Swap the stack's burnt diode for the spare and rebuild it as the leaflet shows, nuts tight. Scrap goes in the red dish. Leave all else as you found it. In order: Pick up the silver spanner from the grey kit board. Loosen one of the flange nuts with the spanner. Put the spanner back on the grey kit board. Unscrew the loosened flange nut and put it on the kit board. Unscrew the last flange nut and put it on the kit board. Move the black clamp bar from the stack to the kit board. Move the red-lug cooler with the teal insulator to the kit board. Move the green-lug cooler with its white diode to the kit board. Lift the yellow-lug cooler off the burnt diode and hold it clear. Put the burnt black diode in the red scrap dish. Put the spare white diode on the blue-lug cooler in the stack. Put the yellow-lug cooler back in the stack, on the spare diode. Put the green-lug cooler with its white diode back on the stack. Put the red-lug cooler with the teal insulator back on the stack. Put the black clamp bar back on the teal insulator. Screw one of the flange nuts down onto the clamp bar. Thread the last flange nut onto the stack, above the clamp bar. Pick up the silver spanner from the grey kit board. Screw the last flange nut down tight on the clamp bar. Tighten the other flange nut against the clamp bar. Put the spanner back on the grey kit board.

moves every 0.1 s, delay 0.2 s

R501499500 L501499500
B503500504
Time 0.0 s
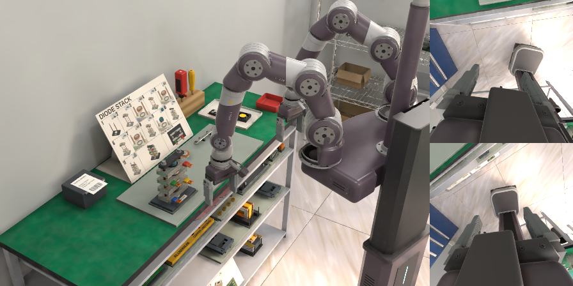C533 R569774678501600500577500564094e601656668 L504785602500600500577500564094e527662599

B512502513
B523504525
B534505537
L497501503 B544507547
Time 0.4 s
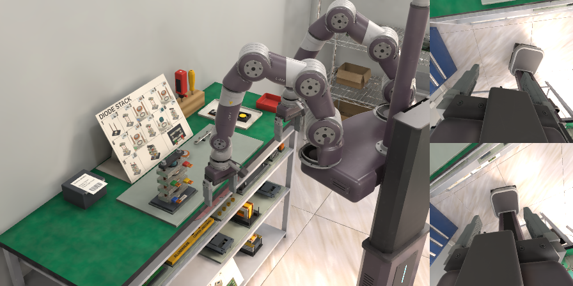C533 R564774678500600500575500566094e595656670 L502785600499600500575500566094e524662599

R498501503 B552509556
B557511562
B560511565
B561512566
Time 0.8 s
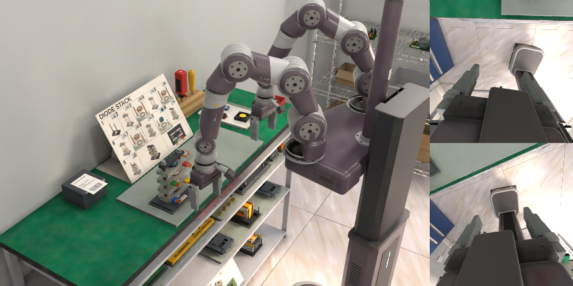C533 R536774682501600500563500578094e569656678 L487785595500600500563500577094e511662596

B558511564
B554510560
B548509552
B539507543
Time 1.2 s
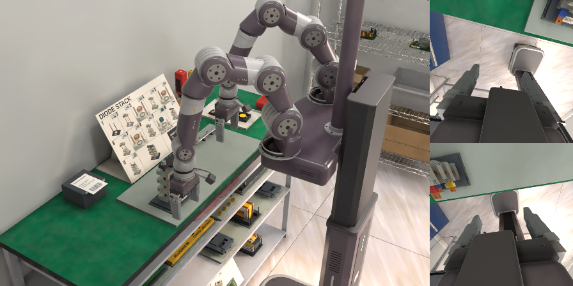C533 R504774679501600500547499588094e538656682 L472785584500600500547500588094e496662590

B529505532
B518502519
hold
hold
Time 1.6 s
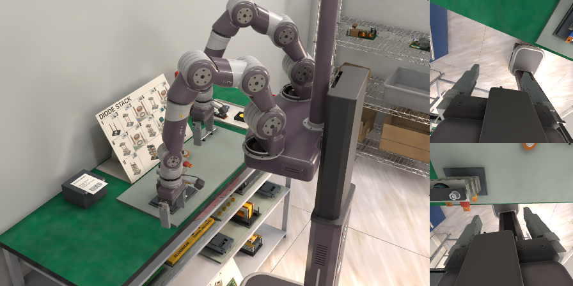C533 R487774675501600500538499592094e521655681 L466785577500600500538500592094e489662586

hold
hold
hold
hold
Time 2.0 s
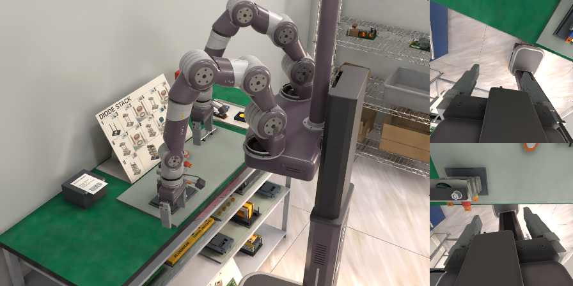C533 R489774675501600500538500592094e521656682 L467785578500600500538500592094e488662586

hold
hold
hold
hold
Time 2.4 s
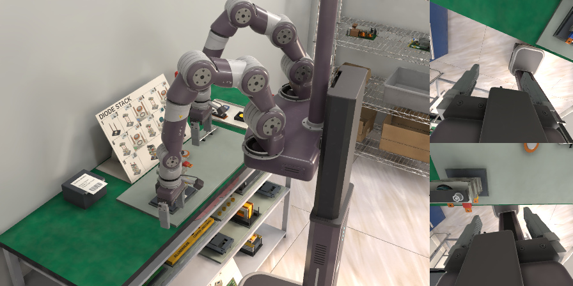C533 R488774675501600500538499592094e521656682 L466785578500600500538500592094e488662586

R501501500 L501500500
R500506501e500507500 L500506501e500507500
R501514501e500515500 L501514501e500515500
R502520501e500521500 L502520501e500521500
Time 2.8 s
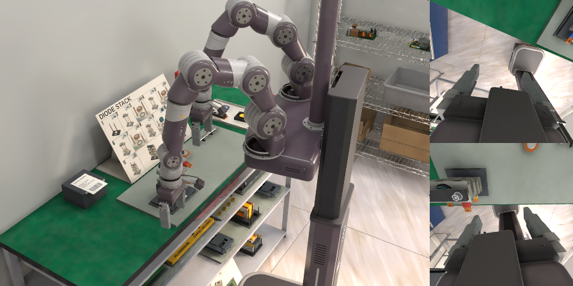C533 R488775675501600500538500592094e520657682 L466786578500600500538500592094e488663586

R502521500e500522500 L501521500e499522499
R501519500e501520500 L501519500e501520500
R501512500e501514500 L501511500e502513501
hold
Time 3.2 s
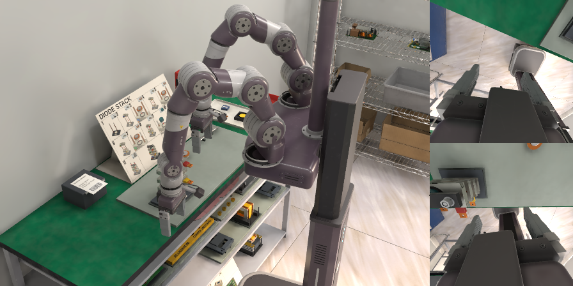C533 R488785675501600500538500592094e521666682 L466795578500600500538500592094e488672586

L502499501
hold
hold
hold
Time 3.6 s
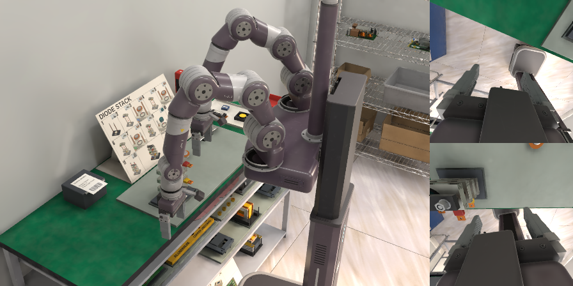C533 R488786675501600500538500592094e521667682 L466796578500600500538500592094e488673586

R500502511500495500460
R500505524500488500460
R499509538500481501460 L501499501
R499512549500476501477
R498513554500474501500
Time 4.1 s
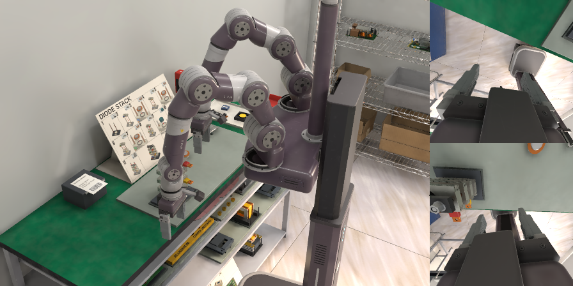C533 R487787681501600500527500596054e519668687 L466796578500600500538500592094e488673586

R498513555501473501500
R499514555501472500500
R499514555501472500500
R498513556501473501500
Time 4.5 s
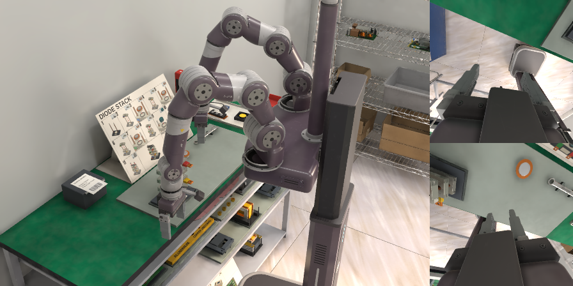C533 R486793704500600499489501599035e515673702 L466796578500600500538500592094e488674586

R498513556502473501500
R499514556502472500500
R499515555502471500500
R498520551501471501500
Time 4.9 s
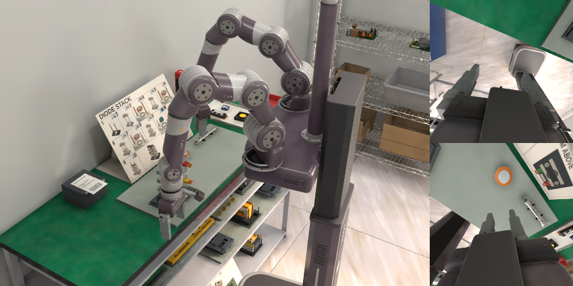C533 R485799727500600499450501587035e514681718 L466796578500600500538500592094e488674586

R499524544501472501500
R500525527502479500500
R500522511502488500500
R500513503
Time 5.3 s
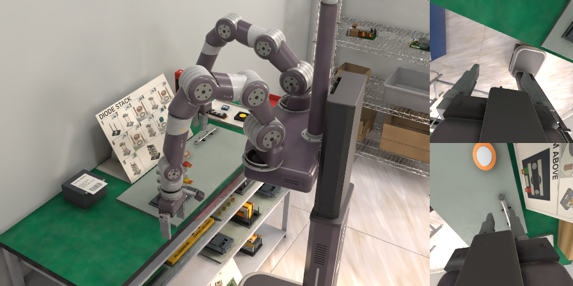C533 R484809746500600499420501560035e513692729 L466796578500600500538500592094e488673586

hold
hold
hold
hold
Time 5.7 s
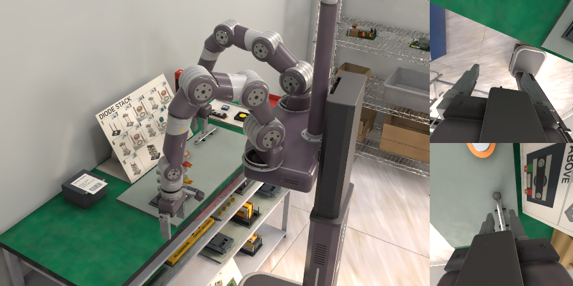C533 R484814748500600500416500554035e512695730 L466796578500600500538500592094e488673586

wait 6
R502499500
hold
hold
hold
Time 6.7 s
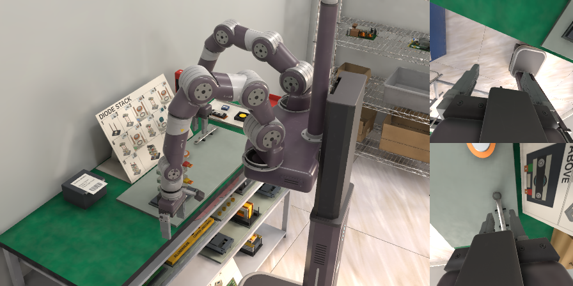C533 R484813748500600500416500554035e512695730 L466796578500600500538500592094e488673586

R506501505499500500500
R511504512499500499500
R515509517499501499500
R517513519499501499500
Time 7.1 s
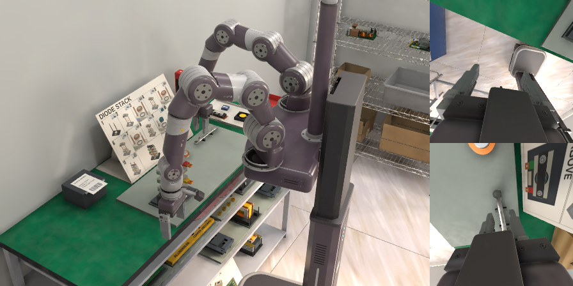C533 R486814750501600499416501554035e513695732 L466796578500600500538500592094e488673586

R512516514499501499500
R506517506
R502515501
R501511499
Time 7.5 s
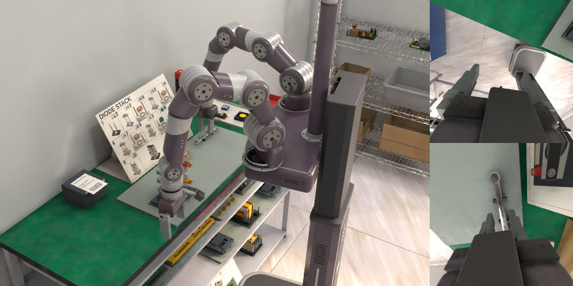C533 R490821756502600497417503555035e514702738 L466796578500600500538500592094e488673586

R500506499
hold
hold
hold
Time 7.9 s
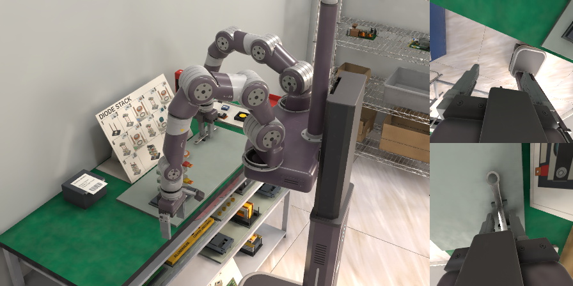C533 R490824756502600498417503555035e514705738 L466796578500600500538500592094e488673586

hold
hold
hold
R501499500500500499465
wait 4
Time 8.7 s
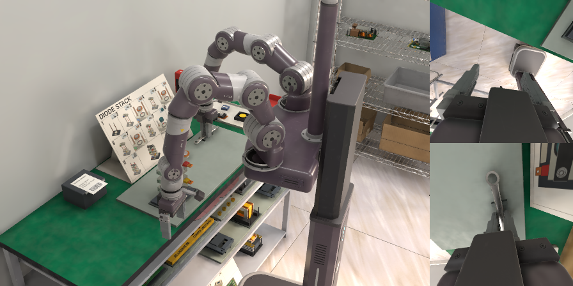C533 R490824755503600498417504555013e514705738 L466796578500600500538500592094e488673586

R500489500
R500479498501499501500
R501470490501493502500
R501467478501486501500
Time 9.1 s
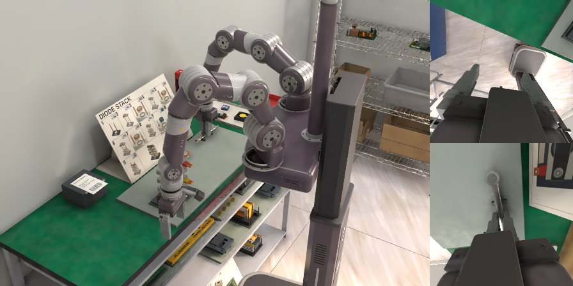C533 R490820755502600498417503555013e514701737 L466796578500600500538500592094e488673586

R500469464501482501500
R500475453500480501500
R500479448499479500500
R500481447499480500500
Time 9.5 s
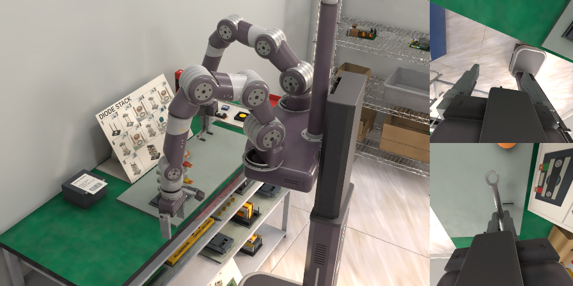C533 R490808742500600501406500533013e515687726 L466796578500600500538500592094e488674586

R500482447499480500500
R501482446499480500500
R501482446499480500500
R501482446499480499500
